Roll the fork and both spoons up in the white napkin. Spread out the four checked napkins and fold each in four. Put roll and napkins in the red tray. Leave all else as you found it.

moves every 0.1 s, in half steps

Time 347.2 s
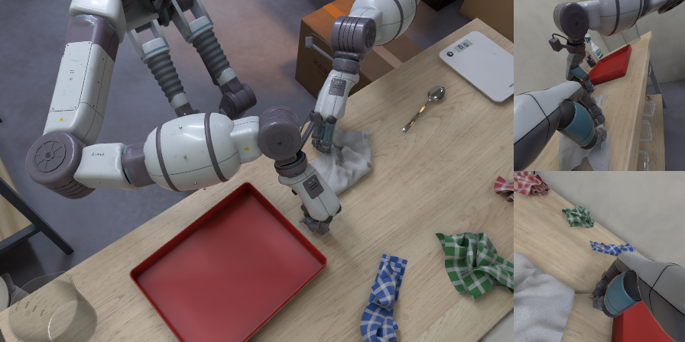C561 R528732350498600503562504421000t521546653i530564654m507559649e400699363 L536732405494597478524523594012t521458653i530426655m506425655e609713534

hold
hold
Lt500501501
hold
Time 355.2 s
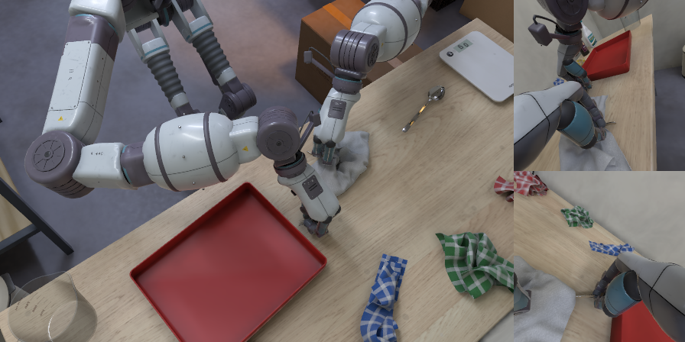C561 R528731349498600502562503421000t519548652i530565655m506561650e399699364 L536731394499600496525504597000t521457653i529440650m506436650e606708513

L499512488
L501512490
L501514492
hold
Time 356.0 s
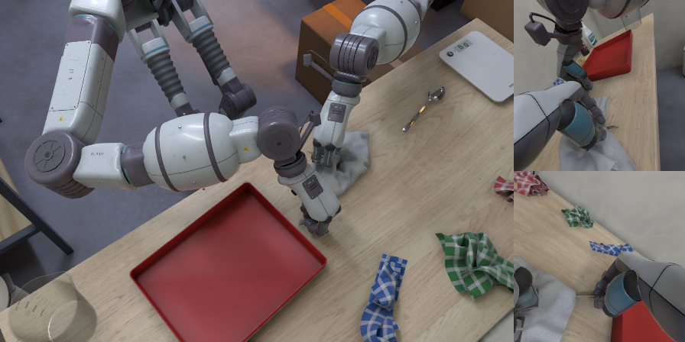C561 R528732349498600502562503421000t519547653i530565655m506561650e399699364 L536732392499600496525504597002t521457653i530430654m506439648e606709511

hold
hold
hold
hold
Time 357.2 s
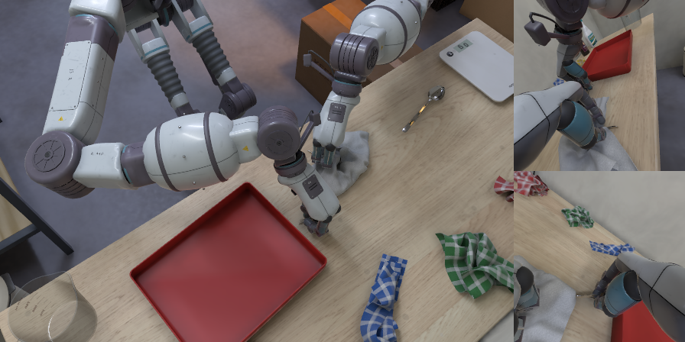C561 R528732350498600502562503421000t520547653i530565655m506561650e399699364 L536732392499600496525504597002t521457653i530430654m506439648e606709511

hold
hold
hold
hold
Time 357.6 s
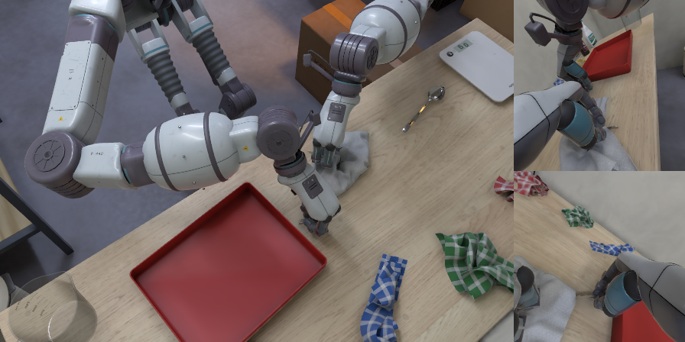C561 R528732350498600502562503421000t520547653i530565655m506561650e399699364 L536732392500600496525504597003t521457653i530430654m506439648e606709511

hold
hold
hold
hold
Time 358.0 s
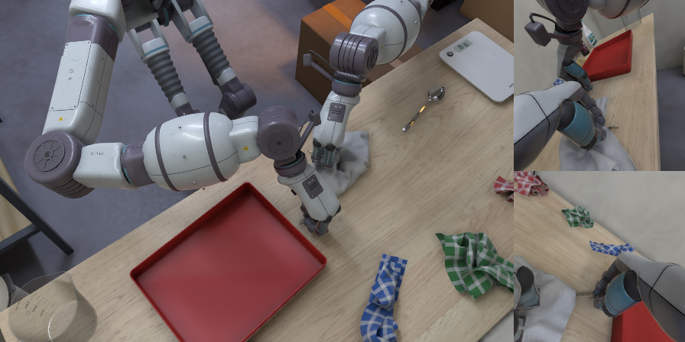C561 R528732350498600502562503421000t520547653i530565655m506561650e399699364 L536732392500600496525504597003t521457653i530430654m506439648e606709511

hold
hold
hold
hold
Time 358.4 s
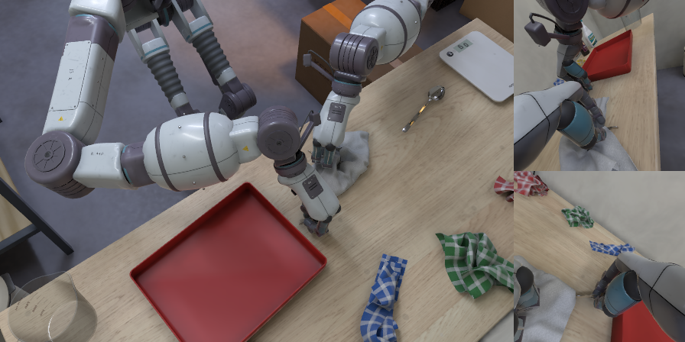C561 R528732350498600502562503421000t520547653i530565655m506561650e400699364 L536732392500600496525504597003t521457653i530430654m506439648e606709511

hold
Rt506530487
hold
hold
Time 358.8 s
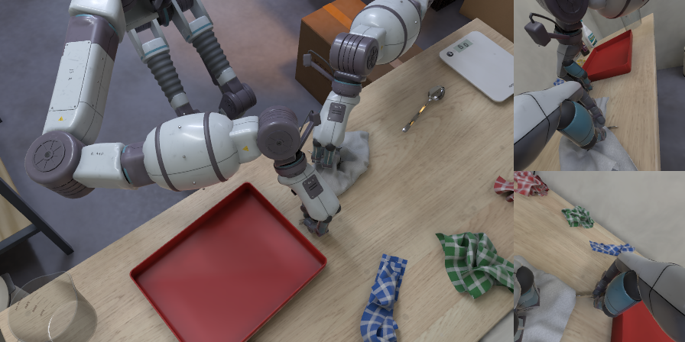C561 R528732350498600502562503421000t520547653i530565655m506561650e399699364 L536732392500600496525504597003t521457653i530430654m506439648e606709511

hold
hold
hold
hold
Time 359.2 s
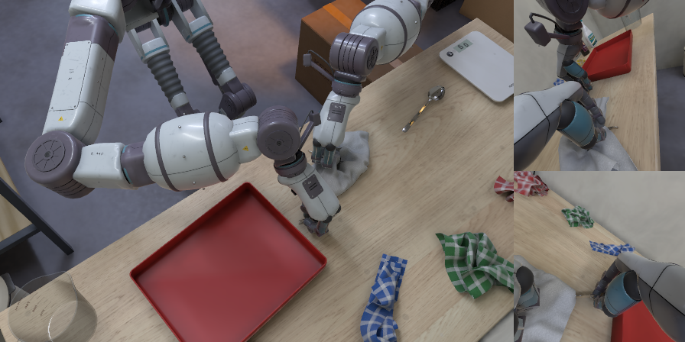C561 R528732350498600502562503421000t520547653i530565655m506561650e399699364 L536732392500600496525504597003t521457653i530430654m506439648e606709511

hold
hold
hold
hold
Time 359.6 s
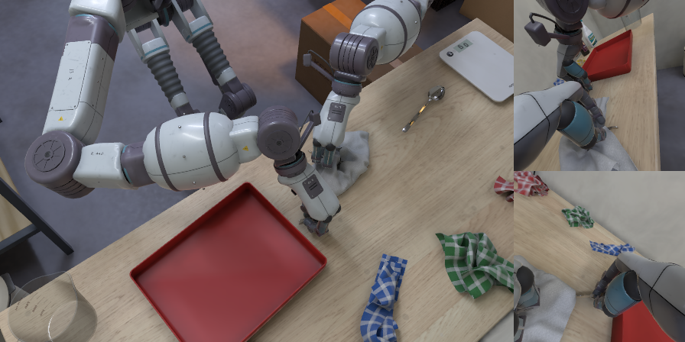C561 R528732350498600502562503421000t520547653i530565655m506561650e399699364 L536732392500600496525504597003t521457653i530430654m506439648e606709511

hold
hold
hold
hold
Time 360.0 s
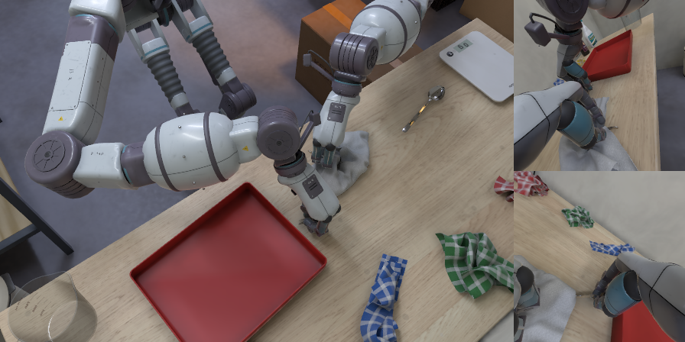C561 R528732350498600502562503421000t520547653i530565655m506561650e399699364 L536732392500600496525504597003t521457653i530430654m506439648e606709511

hold
L500508500t501499500
R502500500502500502500 L500506500502502502500t501503501i500495501m499486507
R502500500504500502500 L500504502504502500500t500510501i500488501m499479507
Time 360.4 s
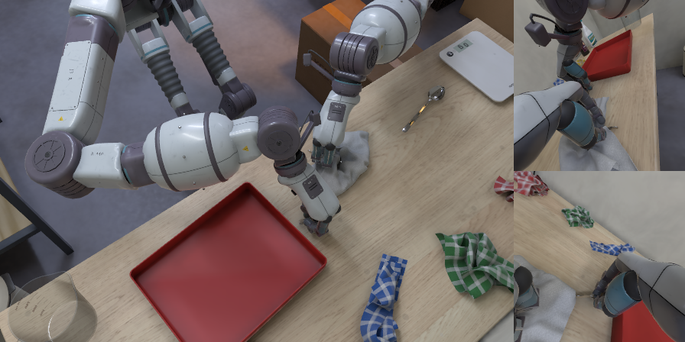C561 R528732350497600503562504421000t520547653i530565655m506561650e400699363 L536732392500600496525504597004t521458653i530428655m506438649e606708511

R502498500506500505500 L500502502504502500500t500514500i500484500m500481505
R500498502506500505500 L500502502504502500500t500512500m500478504
R500496500504500504500 L500496504504502500500i500493499m500490500
R500496500504500502500 L497494506502502500500
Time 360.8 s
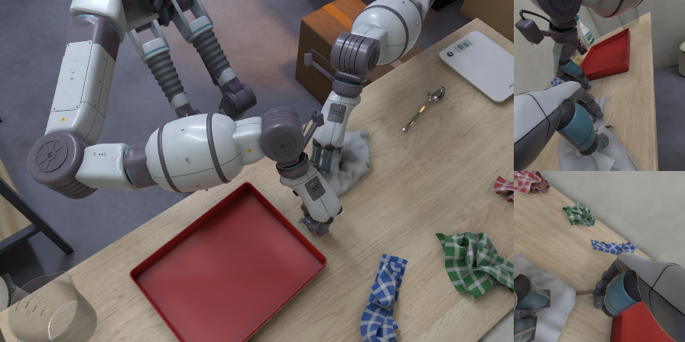C561 R528731350495600506562508422000t521547653i530565655m506560650e401698363 L536732393500600499526501596036t521471653i530413655m506415654e606708510

R500496500504500502500 L497494506502502500500i500499500
R500498498504500504500 L498498504
R500498498506500505500 L498502504
R500498498506500503500 L496504504
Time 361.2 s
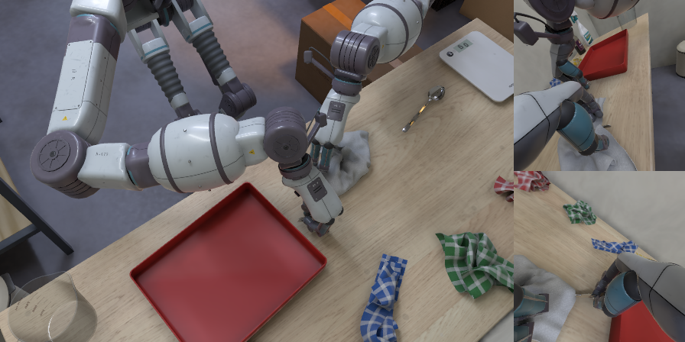C561 R528731350492599509561512422000t521547653i530565655m506560650e403698363 L535731394500600500527500596041t521473653i530412655m506412654e606707510

R500496498504500502500 L496504504
R500496500504500504500 L496504504
R502498500506500505500 L496506504
R502498500 L496506504
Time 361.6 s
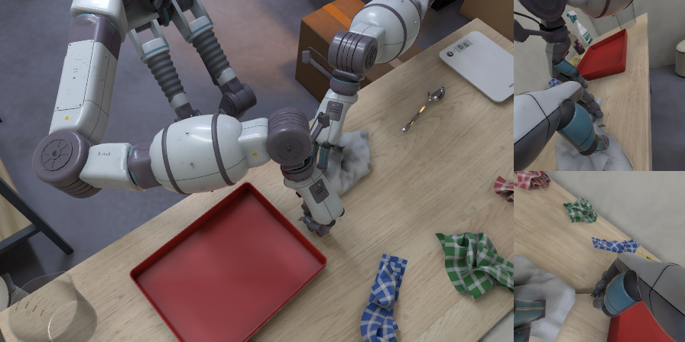C561 R528730350490599512561516423000t521547653i530565655m506559650e405697363 L534732395500600500527500596041t521473653i530412655m506412654e606708511

L498506502
R500498500502500500500
R500500500
Rt505530487i499485494
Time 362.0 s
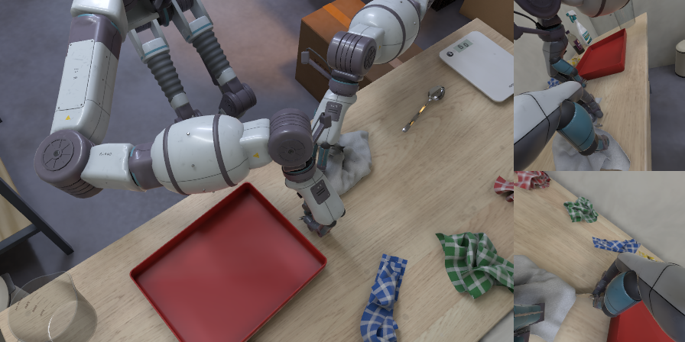C561 R528730350489598514561517423000t522547653i530565655m506559650e405697363 L534733395500600500527500596041t521473653i530412655m506412654e606708511

hold
hold
hold
hold
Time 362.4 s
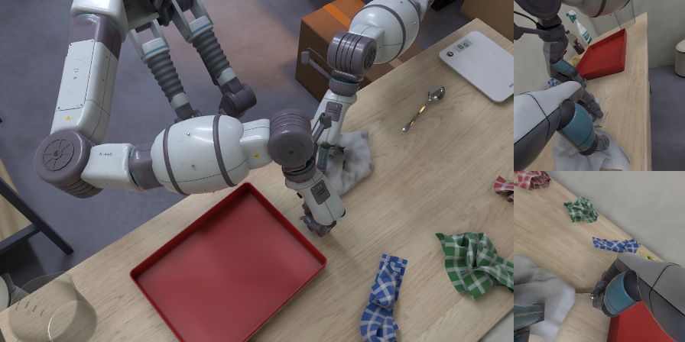C561 R528730350489598514561518423000t522547653i530565655m506559649e405697363 L534733395500600500527500596041t521473653i530412655m506412654e606708511

hold
hold
hold
hold
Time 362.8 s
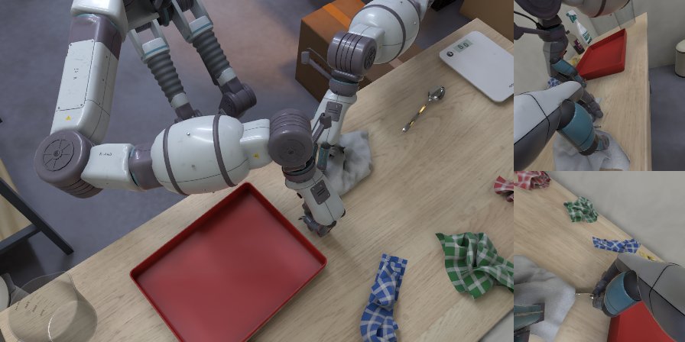C561 R528730350489598514561518423000t522547653i530565655m506559649e405697363 L534733395500600500527500596041t521473653i530412655m506412654e606708511

hold
hold
hold
hold
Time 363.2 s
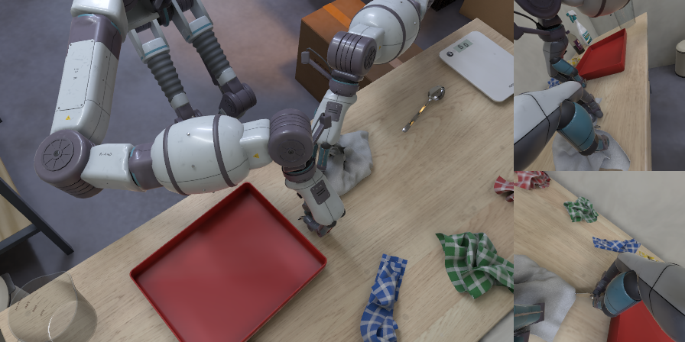C561 R528730350489598514561518423000t522547653i530565655m506559649e405697363 L534733395500600500527500596041t521473653i530412655m506412654e606708511

hold
Rt503530487i499485493
hold
hold
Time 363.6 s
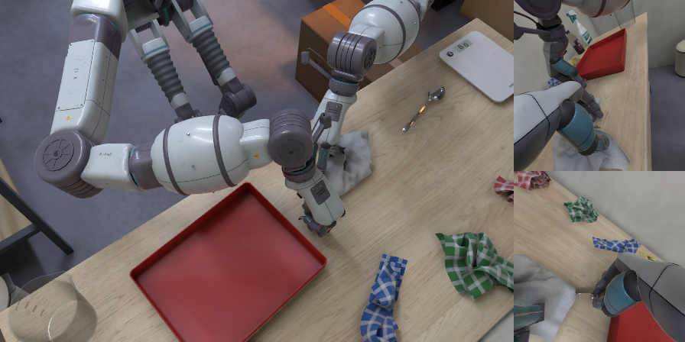C561 R528730350489598514561518423000t522547653i530565655m506559649e405697363 L534733395500600500527500596041t521473653i530412655m506412654e606708511

hold
hold
hold
hold
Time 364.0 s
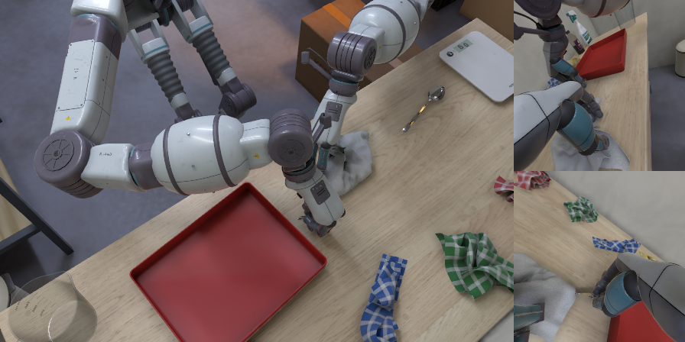C561 R528730350489598514561518423000t522547653i530565655m506559649e405697363 L534733395500600500527500596041t521473653i530412655m506412654e606708511

hold
hold
hold
hold
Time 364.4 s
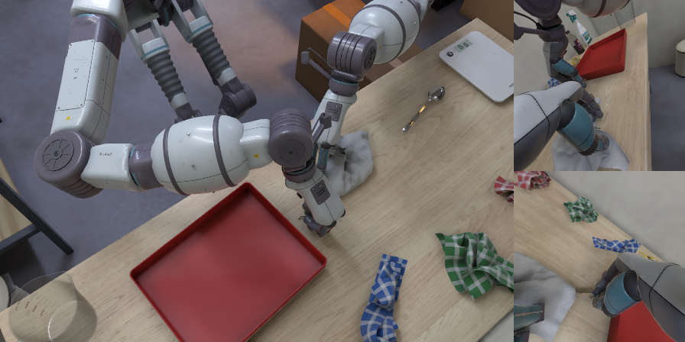C561 R528730350489598514561518423000t522547653i530565655m506559649e405697363 L534733395500600500527500596041t521473653i530412655m506412654e606708511

hold
hold
Rt502530487i499485494
hold
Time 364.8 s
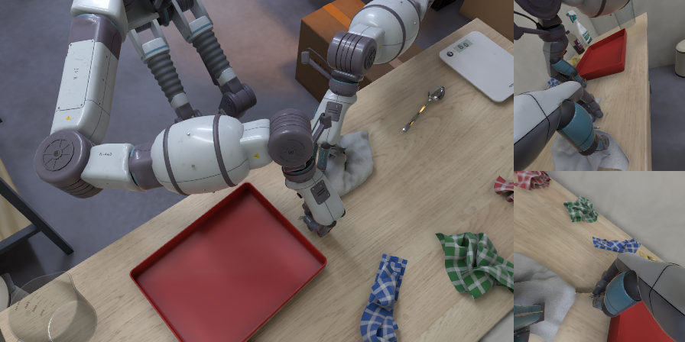C561 R528730350489598514561518423000t522547653i530565655m506559649e405697363 L534733395500600500527500596041t521473653i530412655m506412654e606708511

hold
hold
hold
hold
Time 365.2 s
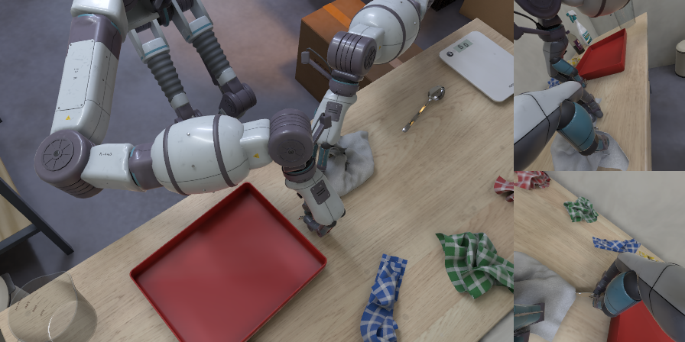C561 R528730350489598514561518423000t522547653i529566655m506559649e405697363 L534733395500600500527500596041t521473653i530412655m506412654e606708511

hold
hold
Rt501530487
hold
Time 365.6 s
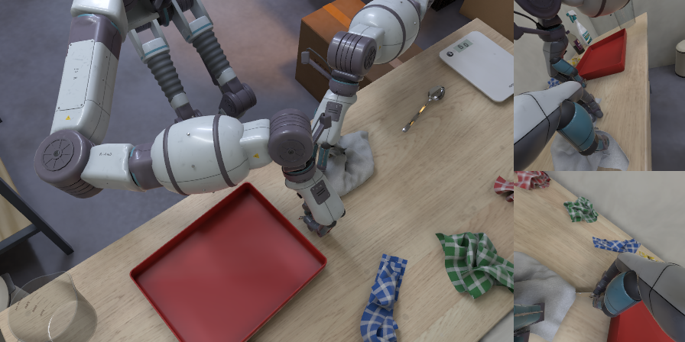C561 R528730350489598514561518423000t522547653i529566655m506559649e405697363 L534733395500600500527500596041t521473653i530412655m506412654e606708511

hold
hold
hold
hold
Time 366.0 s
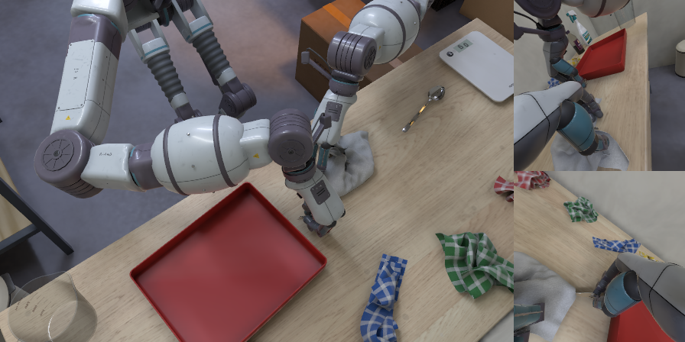C561 R528730350489598514561518423000t522547653i529566655m506559649e405697363 L534733395500600500527500596041t521473653i530412655m506412654e606708511

hold
hold
hold
hold
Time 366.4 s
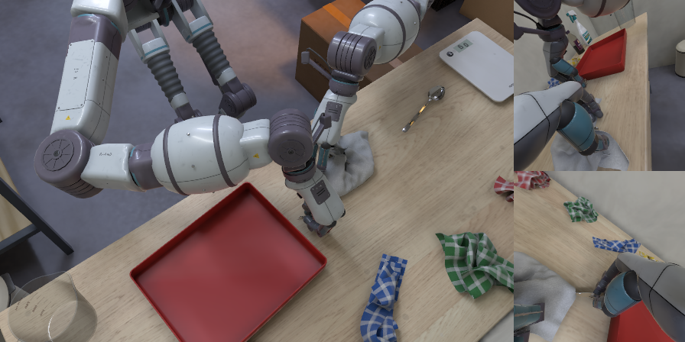C561 R528730350489598514561518423000t522547653i529566655m506559649e405697363 L534733395500600500527500596041t521473653i530412655m506412654e606708511

hold
Rt500529487
hold
hold
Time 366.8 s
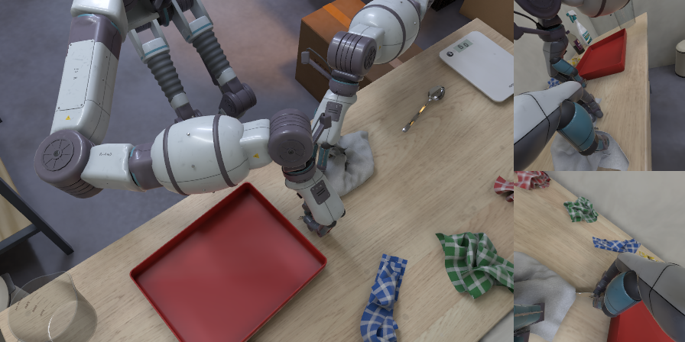C561 R528730350489598514561518423000t522547653i529566655m506559649e405697363 L534733395500600500527500596041t521473653i530412655m506412654e606708511

hold
hold
hold
hold
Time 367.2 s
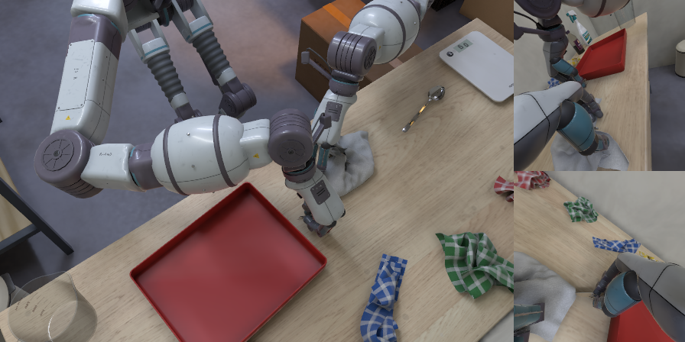C561 R528730350489598514561518423000t522547653i529566655m506559649e405697363 L534733395500600500527500596041t521473653i530412655m506412654e606708511

hold
hold
hold
hold
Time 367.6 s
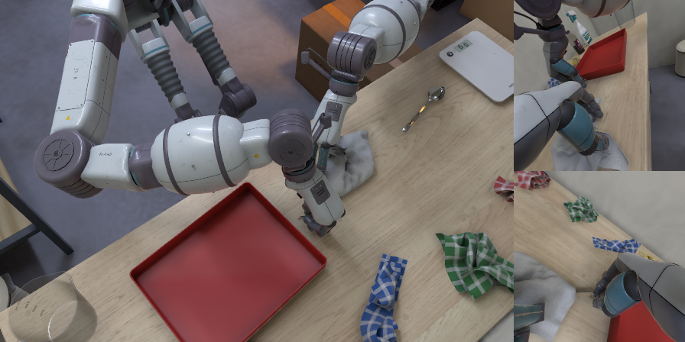C561 R528730350489598514561518423000t522547653i529566655m506559649e405697363 L534733395500600500527500596041t521473653i530412655m506412654e606708511

hold
hold
hold
Rt499529487m502486490
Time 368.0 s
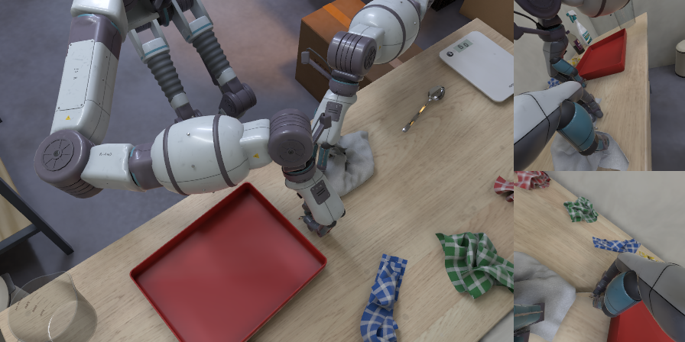C561 R528730350489598514561518423000t522547653i529566655m506559649e405697363 L534733395500600500527500596041t521473653i530412655m506412654e606708511

hold
hold
hold
hold
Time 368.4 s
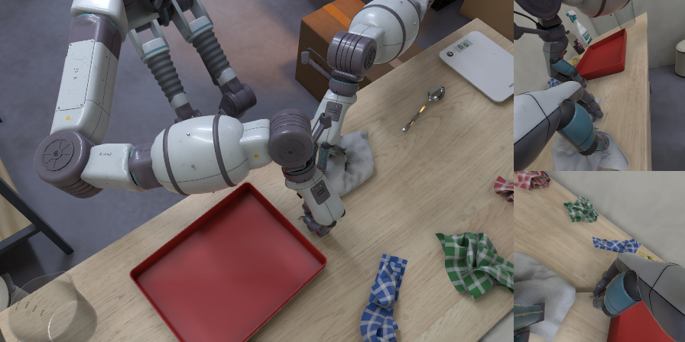C561 R528730350489598514561518423000t522547653i529566655m506559649e405697363 L534733395500600500527500596041t521473653i530412655m506412654e606708511

hold
hold
hold
hold
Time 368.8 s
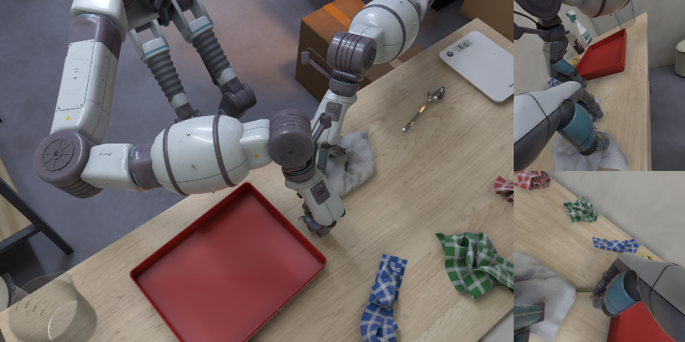C561 R528730350489598514561518423000t522547653i529566655m506559649e405697363 L534733395500600500527500596041t521473653i530412655m506412654e606708511

hold
hold
Rt498529488i500484493m502486491
hold
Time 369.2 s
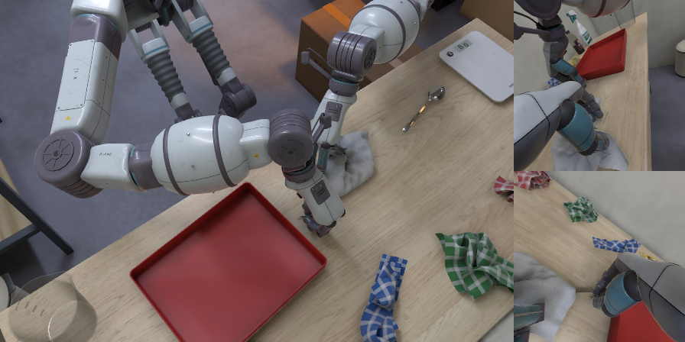C561 R528730350489598514561518423000t522547653i530566655m506559649e405697363 L534733395500600500527500596041t521473653i530412655m506412654e606708511

hold
hold
hold
hold
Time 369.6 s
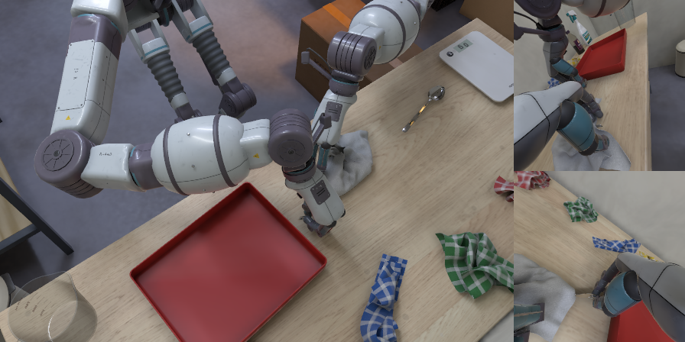C561 R528730350489598514561518423000t522547653i532565655m506559649e405697363 L534733395500600500527500596041t521473653i530412655m506412654e606708511

hold
hold
hold
hold
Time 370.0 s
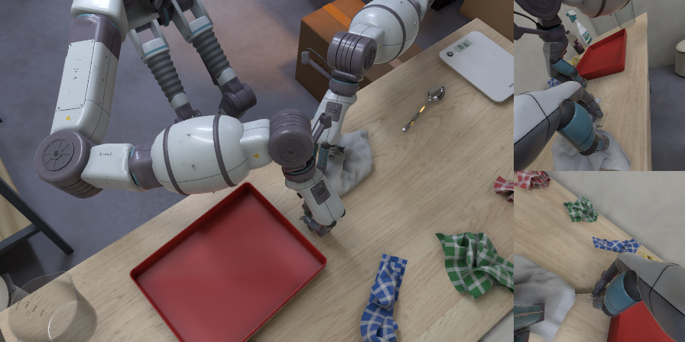C561 R528730350489598514561518423000t522547653i532565655m506559649e405697363 L534733395500600500527500596041t521473653i530412655m506412654e606708511

hold
hold
hold
hold
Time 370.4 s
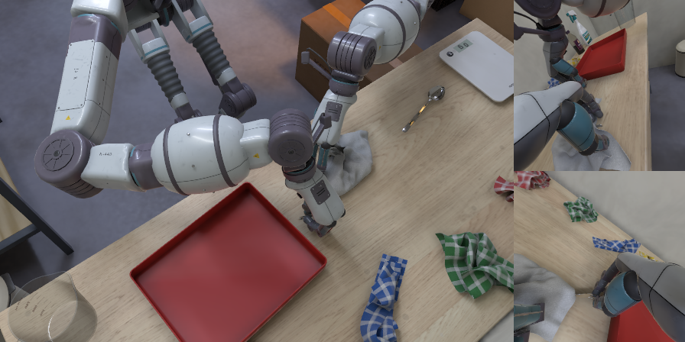C561 R528730350489598514561518423000t522547653i532565655m506559649e405697363 L534733395500600500527500596041t521473653i530412655m506412654e606708511

hold
hold
hold
hold
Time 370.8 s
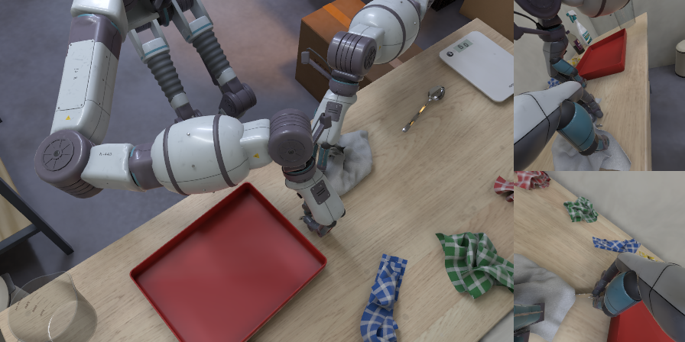C561 R528730350489598514561518423000t522547653i532565655m506559649e405697363 L534733395500600500527500596041t521473653i530412655m506412654e606708511

hold
hold
hold
hold
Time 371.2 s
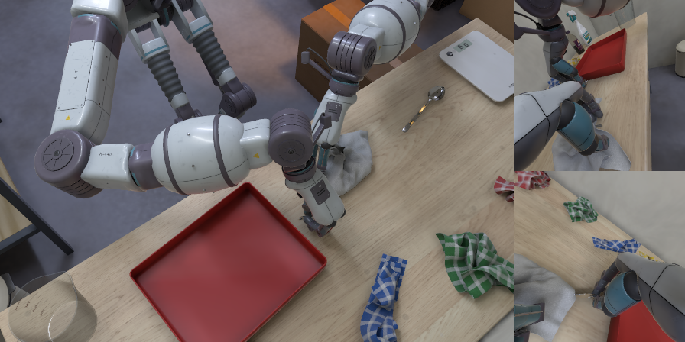C561 R528730350489598514561518423000t522547653i532565655m506559649e405697363 L534733395500600500527500596041t521473653i530412655m506412654e606708511

hold
hold
hold
hold
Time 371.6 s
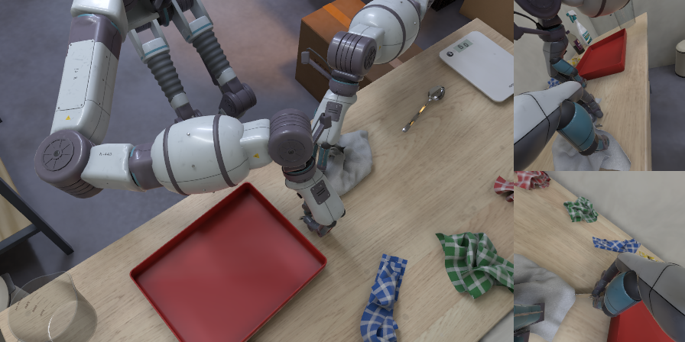C561 R528730350489598514561518423000t522547653i532565655m506559649e405697363 L534733395500600500527500596041t521473653i530412655m506412654e606708511

hold
hold
hold
hold
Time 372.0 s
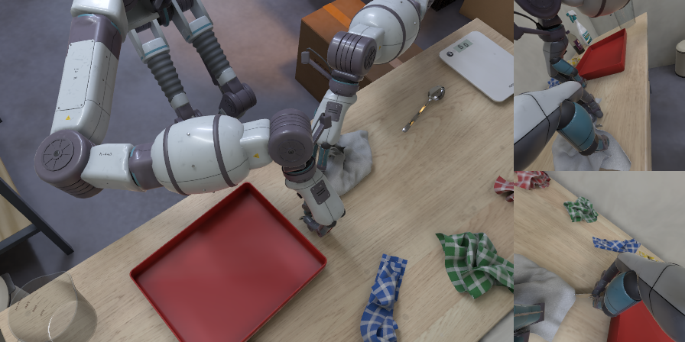C561 R528730350489598514561518423000t522547653i532565655m506559649e405697363 L534733395500600500527500596041t521473653i530412655m506412654e606708511

hold
hold
hold
hold
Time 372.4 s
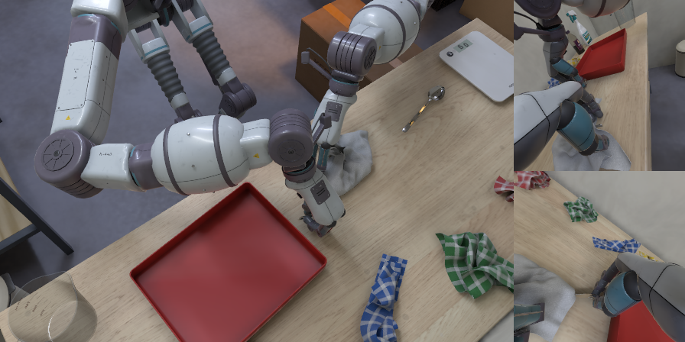C561 R528730350489598514561518423000t522547653i532565655m506559649e405697363 L534733395500600500527500596041t521473653i530412655m506412654e606708511

hold
hold
hold
hold
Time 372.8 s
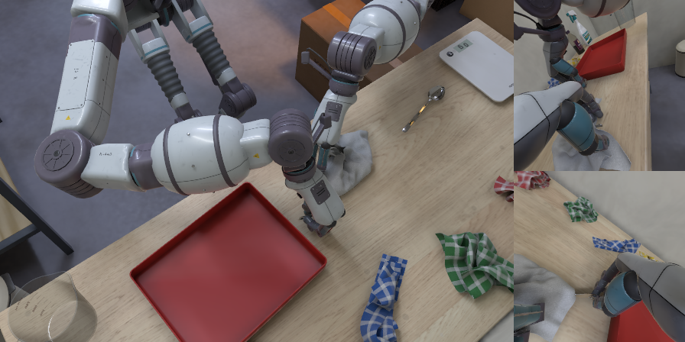C561 R528730350489598514561518423000t522547653i532565655m506559649e405697363 L534733395500600500527500596041t521473653i530412655m506412654e606708511

hold
hold
hold
hold
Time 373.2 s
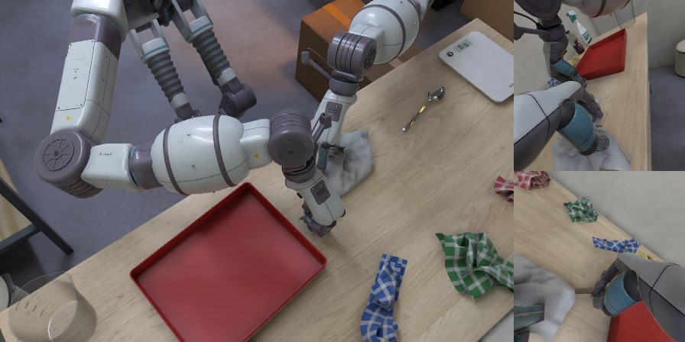C561 R528730350489598514561518423000t522547653i532565655m506559649e405697363 L534733395500600500527500596041t521473653i530412655m506412654e606708511

hold
hold
hold
hold
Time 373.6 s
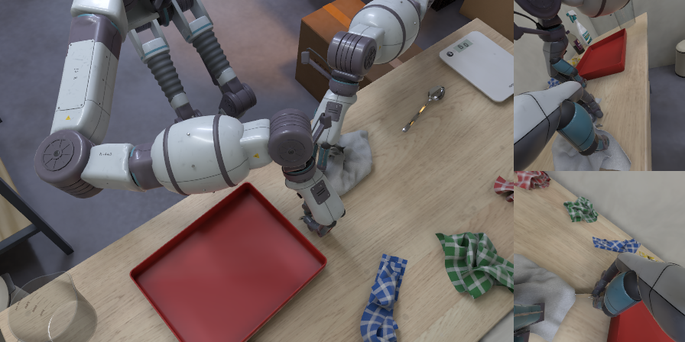C561 R528730350489598514561518423000t522547653i532565655m506559649e405697363 L534733395500600500527500596041t521473653i530412655m506412654e606708511

hold
hold
hold
hold
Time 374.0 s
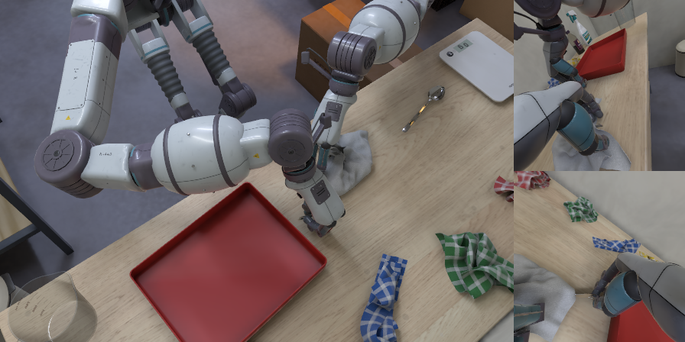C561 R528730350489598514561518423000t522547653i532565655m506559649e405697363 L534733395500600500527500596041t521473653i530412655m506412654e606708511

hold
hold
hold
Rt499530487i497484493m501487491
